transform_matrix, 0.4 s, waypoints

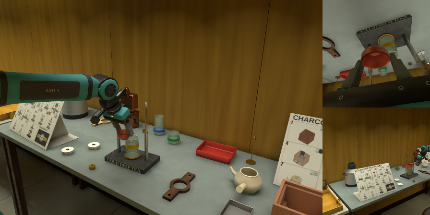R 480 -148 195, 42 -11 -90, 22 97 -1, 59. Base. Camera -334 -632 610, 88 35 -32, 37 -93 1
matrix: -0.878 0.223 0.424 0.480 0.194 0.975 -0.110 -0.148 -0.438 -0.014 -0.899 0.195; gripper: 0.059
base: 0.000 0.000 0.000

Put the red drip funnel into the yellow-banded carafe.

matrix: -0.886 0.160 0.435 0.569 0.144 0.987 -0.069 -0.127 -0.440 0.001 -0.898 0.168; gripper: 0.049
